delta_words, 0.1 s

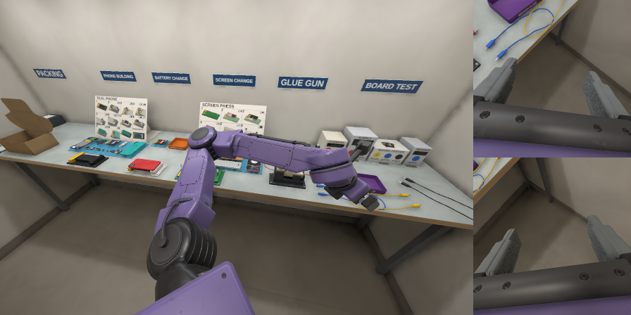R 514 344 -24, 60 67 44, 59 0 -81, 94. L 336 344 307, 70 67 25, 34 0 -94, 94. Base. Head 62 36. Camera 1351, 0 59 81, 100 0 0

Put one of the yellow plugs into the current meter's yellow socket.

R near 3 tipaway 0 L right 2 near 2 tipaway 0 B505500503
